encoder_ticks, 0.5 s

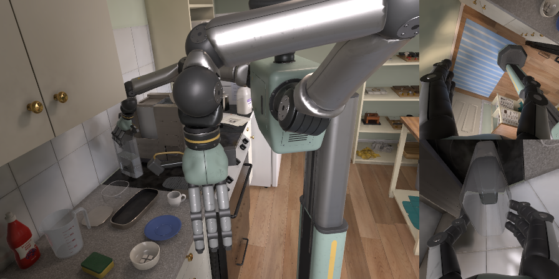R joints 99 36 -126 50 -57 2 60, 736 -517 220, 33 -29 -90, 66 75 0, 66, tips 0 -45 145, 23 41 147, 0 39 147, -23 38 147. L joints 16 134 -9 122 -72 41 -151, 326 463 446, 0 0 -100, 0 -100 0, 126, tips 0 76 145, 23 -74 147, 0 -74 147, -23 -74 147. Torso joints 931. Base. Camera 326 895 790, -2 -91 -41, -99 6 -9
3178,2463,620,2620,1398,2069,2729,66,0,-45,145,23,41,147,0,39,147,-23,38,147,2225,3577,1942,3439,1224,2515,327,126,0,76,145,23,-74,147,0,-74,147,-23,-74,147,931,0,0,2048

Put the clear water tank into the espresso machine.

3178,2463,620,2621,1398,2069,2729,57,0,-38,145,23,33,147,0,37,146,-23,38,146,2226,3577,1942,3440,1224,2515,327,126,0,76,145,23,-74,147,0,-74,147,-23,-74,147,931,0,0,2048
